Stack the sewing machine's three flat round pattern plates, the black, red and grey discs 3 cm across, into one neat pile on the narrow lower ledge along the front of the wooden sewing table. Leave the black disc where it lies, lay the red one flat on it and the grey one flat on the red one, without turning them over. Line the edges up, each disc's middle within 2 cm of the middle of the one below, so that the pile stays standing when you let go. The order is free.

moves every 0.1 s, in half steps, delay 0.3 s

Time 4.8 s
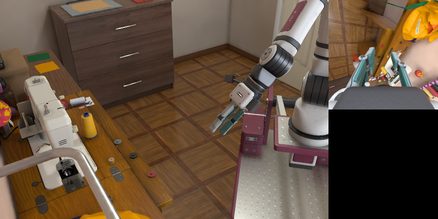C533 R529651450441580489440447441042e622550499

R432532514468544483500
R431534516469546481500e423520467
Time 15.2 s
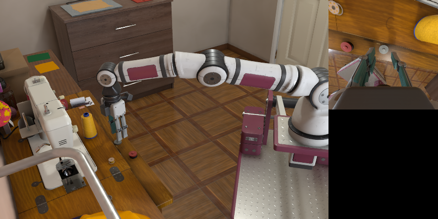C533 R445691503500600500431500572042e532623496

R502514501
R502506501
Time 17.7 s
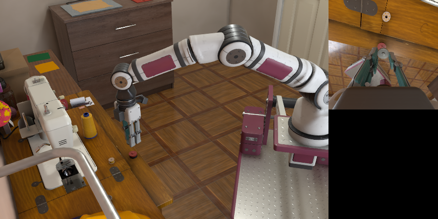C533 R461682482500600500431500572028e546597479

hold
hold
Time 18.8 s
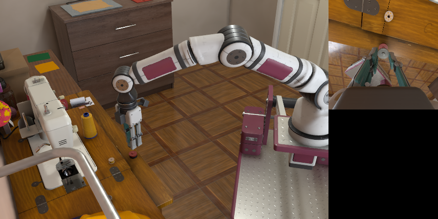C533 R461686482500600500431500572028e545599479

R502508501
R502502501
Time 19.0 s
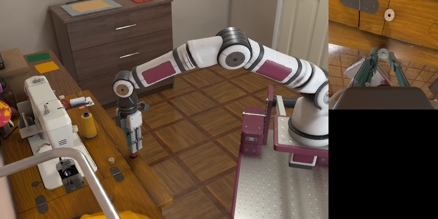C533 R461691482500600500431500572028e544600478

R502498501
hold
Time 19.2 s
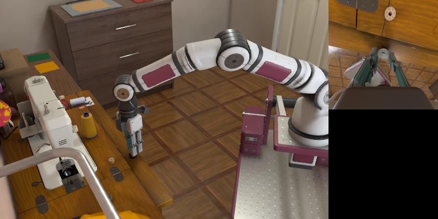C533 R461693482500600500431500572028e544601478

hold
R502496501500500500513
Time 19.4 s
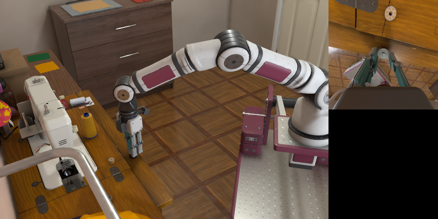C533 R461693482500600500431500572028e544601478

hold
hold
hold
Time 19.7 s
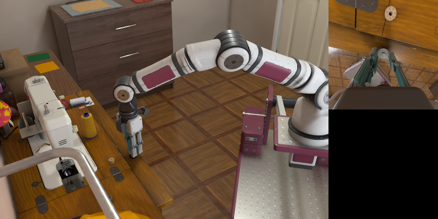C533 R461693482500600500431500572028e544601478

R502486501
R502466501
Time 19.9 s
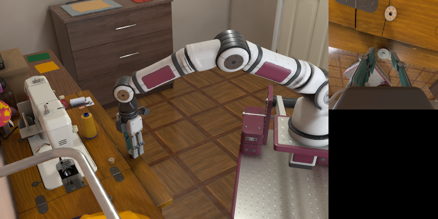C533 R461693482500600500431500572042e544601478

R503450502500500507500
R505444503498500518500
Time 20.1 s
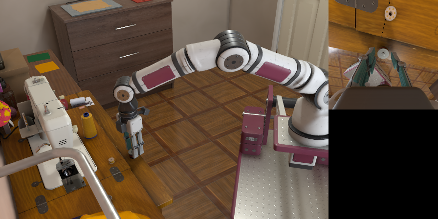C533 R461693482500600500431500572042e544601478

R510444507496500527538
R513442509496500531500
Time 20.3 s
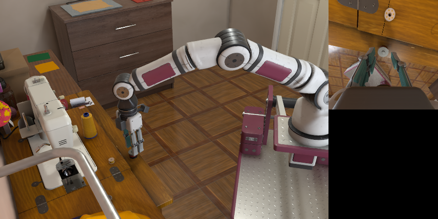C533 R461688482498600500431498572042e546597478

R519446511496500531500
R523450513496500531500
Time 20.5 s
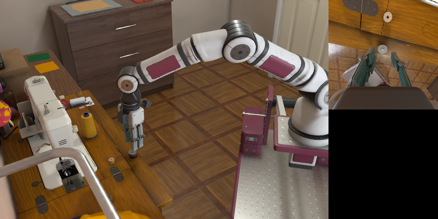C533 R462682482488599499431493572044e551589479

R524454514499500530500
R526458515498500528500
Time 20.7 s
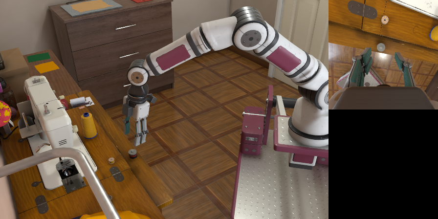C533 R464677483476597498433485573080e558581480

R524466514499500523500
R517476514499500516500
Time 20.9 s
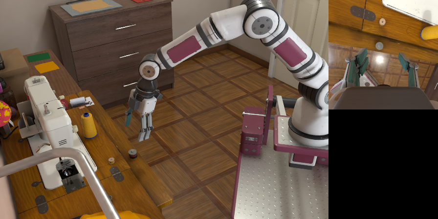C533 R465673485468595497434480573080e562577481

R510486507500500507500
R505492503501500503500
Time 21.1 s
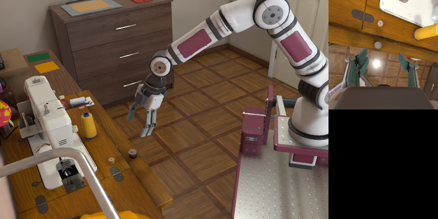C533 R469668486456590497437472573080e571569483

hold
R502496501
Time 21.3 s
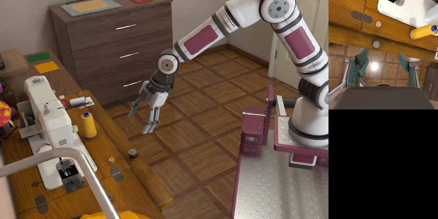C533 R469667487454589496438471573080e573567484

hold
hold
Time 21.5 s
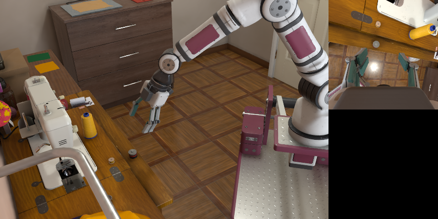C533 R470667487453588497438470573080e574567484

hold
hold
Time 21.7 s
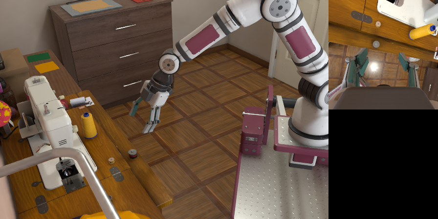C533 R470667487453588497438470573080e574567484

hold
hold
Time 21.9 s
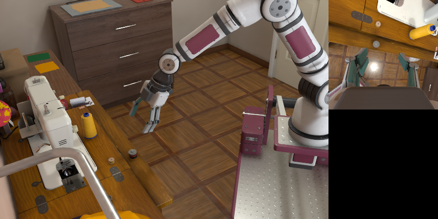C533 R470667487453588497438470573080e574567484

hold
hold
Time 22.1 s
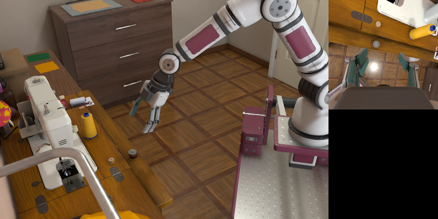C533 R470667487453588497438470573080e574567484

done
